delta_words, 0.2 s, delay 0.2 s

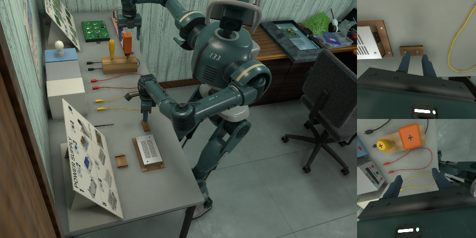R -144 874 1421, 1 100 0, 96 -1 29, 78. L -29 1074 1074, 0 100 -1, -6 0 100, 30. Base. Camera 1129, 9 70 70, 99 -12 0

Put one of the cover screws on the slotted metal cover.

R left 21 up 3 away 77 tipaway 1 L right 0 B500500500
